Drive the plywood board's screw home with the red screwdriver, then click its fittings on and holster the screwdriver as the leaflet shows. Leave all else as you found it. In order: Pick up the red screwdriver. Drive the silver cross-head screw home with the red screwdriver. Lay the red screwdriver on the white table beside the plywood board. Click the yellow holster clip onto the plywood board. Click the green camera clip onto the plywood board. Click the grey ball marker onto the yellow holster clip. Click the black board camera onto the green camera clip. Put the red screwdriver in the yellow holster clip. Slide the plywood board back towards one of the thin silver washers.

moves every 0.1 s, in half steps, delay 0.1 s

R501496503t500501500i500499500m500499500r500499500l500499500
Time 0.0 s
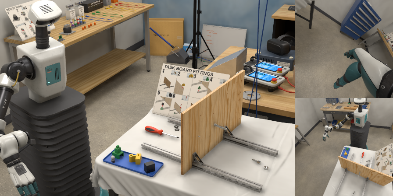C525 R371757580500600500569500428096t515488623i521606624m504606625r487607622l472604602e310736658

R501494503500502500500t500512501i500488501m500488500r500488500l500491505
R502488501502506501500t500511501i500487501l500492504
R505480498504514500500t500515501i500486501m500488500r500489500
R509470495505522498500t500513500i500488500m500488500r500489500l501490504
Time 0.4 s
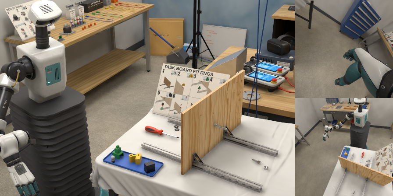C525 R371756580500600501567501426081t515498624i521594625m504596625r487596622l472596607e311736658

R511462496508530497500t500513500i500488500m500488500r500488500l500487502
R512456494510534498500t500505500i500491500m500488500r500488500
R512454493512536499500t500505500m500495500r500495500l500497500
R512454493512536499500t500499500i500499500m500500499r500496500l500499499
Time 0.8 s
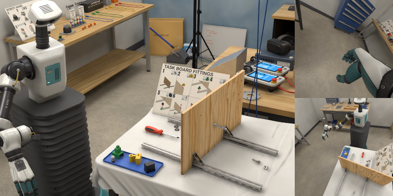C525 R373750579502600507552504415056t515510624i521581626m504582625r488582622l472582609e318736656

R514454493510536498500t500511499i500495499m500499499
R512454493510536498500t500503500i500499500m500498500l500498500
R512456494510536498500t500510499i500494499m500496500
R512458494510534498500t500498500i500502500m500498500
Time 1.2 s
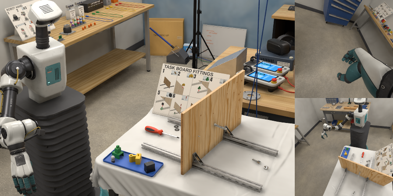C525 R376742577506599513530510405048t515517624i521578625m504580625r488580622l472582609e329734653

R508466497507526499500
R507474499506518501500
R503484499504510500500
R502490501
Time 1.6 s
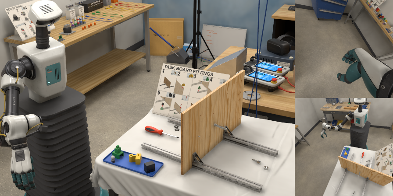C525 R378736576509598517514515402049t515515624i521579625m504579625r488580622l472582609e337731651

hold
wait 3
R500494504
hold
R500494504
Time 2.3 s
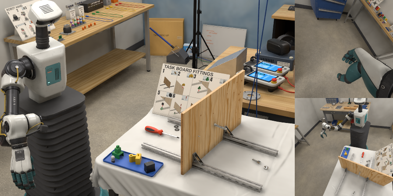C525 R378736576509598517514516402049t515515624i521579625m504579625r488580622l472582609e338730650

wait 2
R501488503
R500472504498500499500e501478503
R500454504e502458505
R500446504e502444510
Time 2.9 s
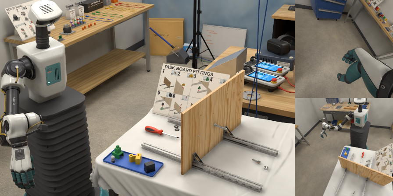C525 R378734576509598517514516402049t515515624i521579625m504579625r488580622l472582609e338729650

R500460504e503452508
Re503472508
R500496500
hold
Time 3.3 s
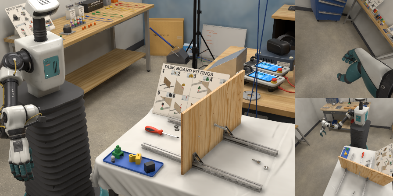C525 R378727576510598516514515402049t515515624i521579625m504579625r488580622l472582609e339720652

hold
hold
R500494504
B500501501
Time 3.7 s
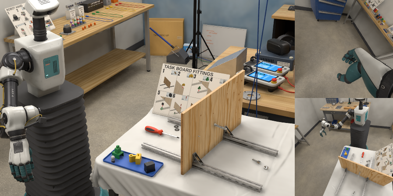C525 R378727576510598517514515402049t515515624i521579625m504579625r488580622l472582609e339720652

B498506505
B494514511
R504492506499500502500 B489524519
B485533527
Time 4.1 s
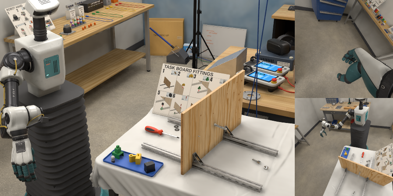C525 R381728578510598517515516402049t515515624i521579625m504579625r488580622l472582609e341720654

B482541533
B479548538
B476554543
B474557546
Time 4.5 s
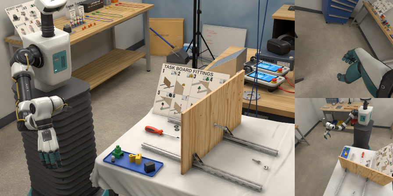C525 R403727598507598517524515404049t515515624i521579625m504579625r488580622l472582609e357720669

B472559549
B472560549
B472560549
B473557547
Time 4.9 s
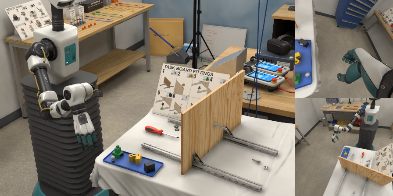C525 R429727626505598518535515407049t515515624i521579625m504579625r488580622l472582609e377720695

B475554544
B478550540
B481543535
B484535529
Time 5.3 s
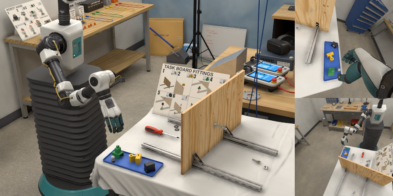C525 R454727661503598519546515413049t515515624i521579625m504579625r488580622l472582609e393720721

B488527522
B493518514
R498498499 B497508506
hold
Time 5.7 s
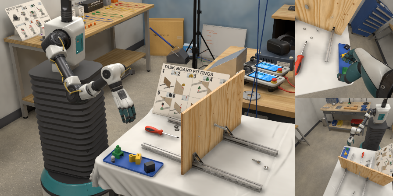C525 R466727682501598519553515417049t515515624i521579625m504579625r488580622l472582609e400720735

hold
hold
hold
hold
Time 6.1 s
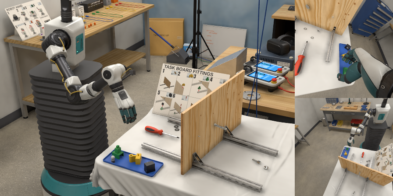C525 R467727683501598519553515417049t515515624i521579625m504579625r488580622l472582609e400720736

hold
hold
hold
hold
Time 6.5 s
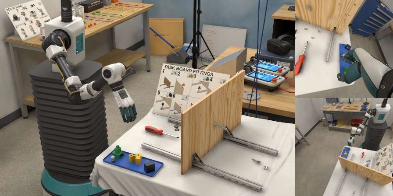C525 R467727684501598519553515417049t515515624i521579625m504579625r488580622l472582609e400720736

hold
R503498508498504499500
R508500515498510499500
R519504525498520499500
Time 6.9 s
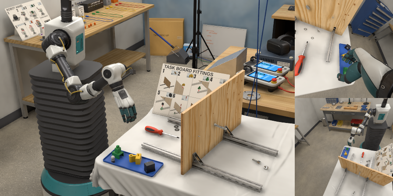C525 R468727684502598518552515416049t515515624i521579625m504579625r488580622l472582609e400720736

R528504533496530500500
R536508541494536499500
R538510545494540499500
R538510545494542499500
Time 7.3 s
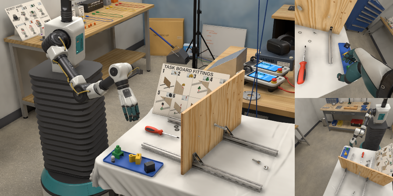C525 R473729690506599515535512407049t515515624i521579625m504579625r488580622l472582609e407723744

R538510545494542499500
R540510546494542499500
R539512548494540499500
R539510548494540499500
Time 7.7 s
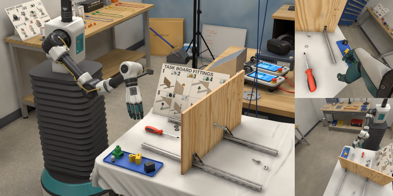C525 R481732698510599509508509401049t515515624i521579625m504579625r488580622l472582609e417723756

R539510548494540499500
R540510546494542499500
R540512546494542499500
R540512546494542499500
